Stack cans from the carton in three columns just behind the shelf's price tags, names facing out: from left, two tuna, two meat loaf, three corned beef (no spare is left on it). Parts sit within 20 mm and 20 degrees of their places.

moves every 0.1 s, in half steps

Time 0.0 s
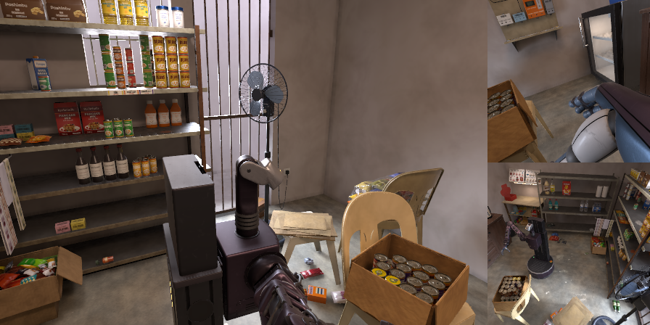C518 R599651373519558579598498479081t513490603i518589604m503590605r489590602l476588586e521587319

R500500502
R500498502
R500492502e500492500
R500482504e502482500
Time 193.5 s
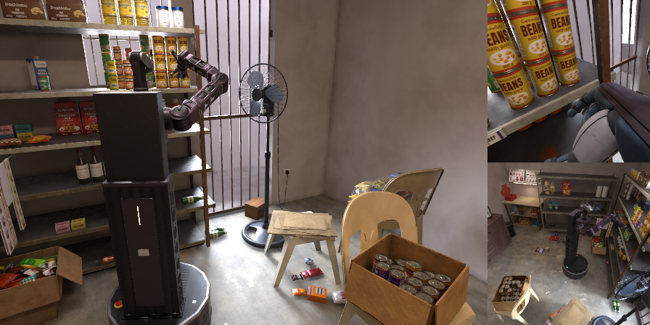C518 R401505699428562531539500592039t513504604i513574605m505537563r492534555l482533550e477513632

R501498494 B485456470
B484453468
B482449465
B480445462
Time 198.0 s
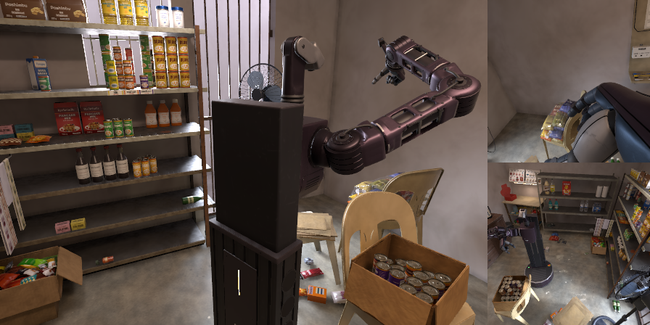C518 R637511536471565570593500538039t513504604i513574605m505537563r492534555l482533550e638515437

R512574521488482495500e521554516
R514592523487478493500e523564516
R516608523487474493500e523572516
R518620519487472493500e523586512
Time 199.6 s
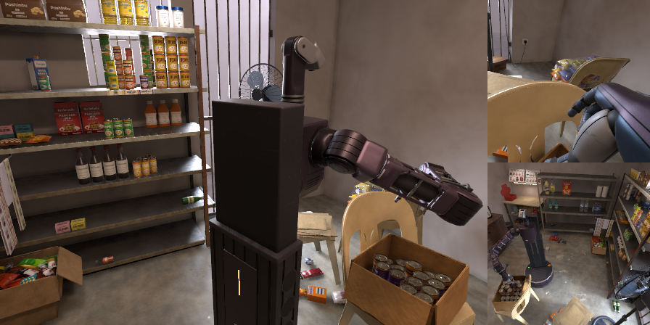C518 R657619514467590528550492586039t513504604i513574605m505537563r492534555l482533550e638582418

R510644381487480469500e461540421
R504630379485480469500e461532425
R500612384485480471500e464522433
R496596390484482473500e467514439
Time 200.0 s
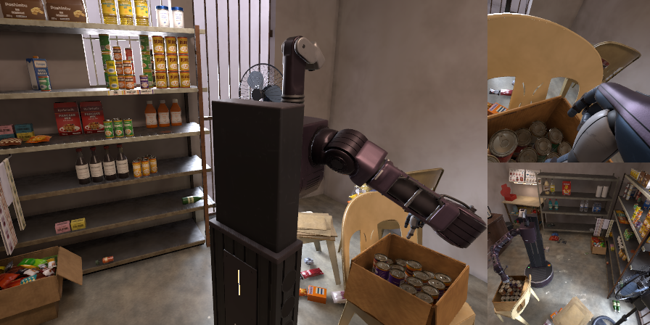C518 R659647488484598514535492593039t513504604i513574605m505537563r492534555l482533550e631589404

R495582398484482477500e471506446
R494568408484484479500e476502454
R495556418486486483500e481498462
R494542434489488485500e483498469
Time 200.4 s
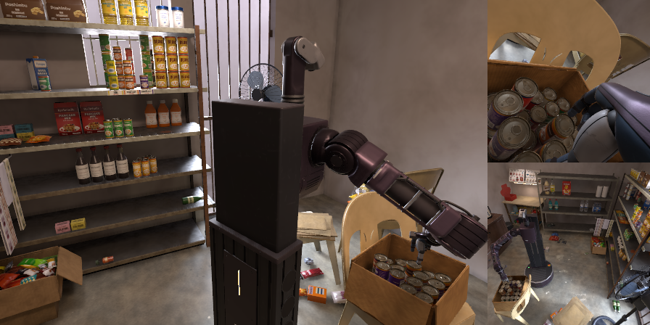C518 R658660470496600504525497597039t513504604i513574605m505537563r492534555l482533550e626589395

R496528452491490489500e488498479
R497518468493492493500
R497508484
hold
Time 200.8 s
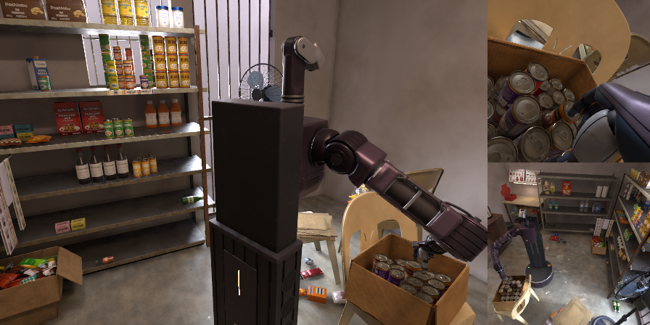C518 R658663464500600500520500598039t513504604i513574605m505537563r492534555l482533550e624589392

R498500500
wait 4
R500498502
hold
hold
R500500502
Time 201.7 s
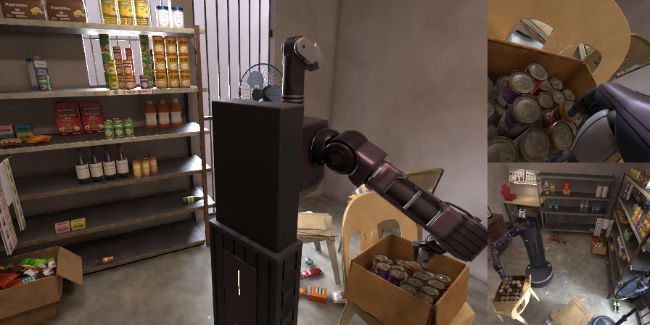C518 R658663464500600500520500598039t513504604i513574605m505537563r492534555l482533550e624589392

hold
hold
R496528504
R495556506
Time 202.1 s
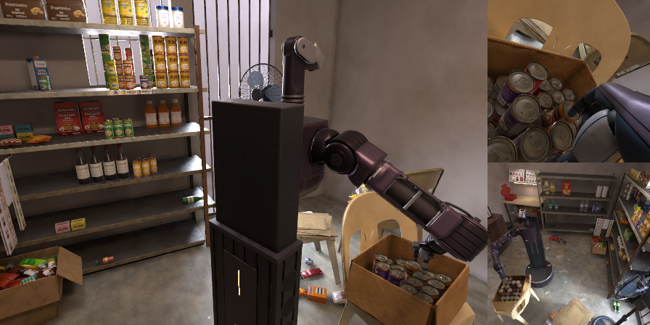C518 R658663465500600500520500598039t513504604i513574605m505537563r492534555l482533550e624590392

R493572507
R494564505500500498500
R496554502
R498548502
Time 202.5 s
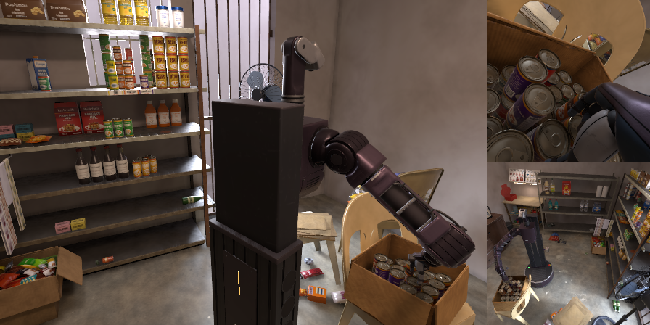C518 R657677466500600500520500598039t513504604i513574605m505537563r492534555l482533550e621598398

R498542502
R498538502
R500524500
hold
